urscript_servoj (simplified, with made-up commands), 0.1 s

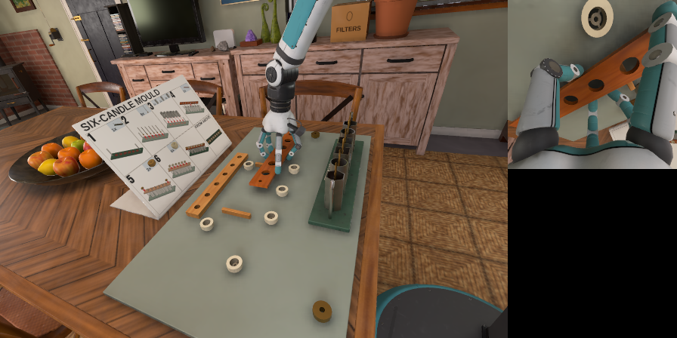R joints 8 57 90 10 29 -28, 644 -65 34, 8 7 -99, 98 18 9, 55, tips 0 -36 147, 106 -36 135, 20 29 147, -20 30 146, -105 -35 136. Torso joints 756. Base. Camera 275 525 455, 52 -64 -56, -82 -56 -12
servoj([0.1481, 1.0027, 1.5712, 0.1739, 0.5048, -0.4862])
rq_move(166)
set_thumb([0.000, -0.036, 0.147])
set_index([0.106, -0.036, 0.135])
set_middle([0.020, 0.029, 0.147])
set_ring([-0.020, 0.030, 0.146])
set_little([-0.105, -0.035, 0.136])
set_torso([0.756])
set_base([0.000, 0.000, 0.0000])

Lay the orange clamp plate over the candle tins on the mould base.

servoj([0.1484, 0.8968, 1.6455, 0.1647, 0.5334, -0.4763])
rq_move(189)
set_thumb([0.000, -0.026, 0.143])
set_index([0.101, -0.033, 0.139])
set_middle([0.016, 0.020, 0.144])
set_ring([-0.016, 0.021, 0.143])
set_little([-0.100, -0.032, 0.140])
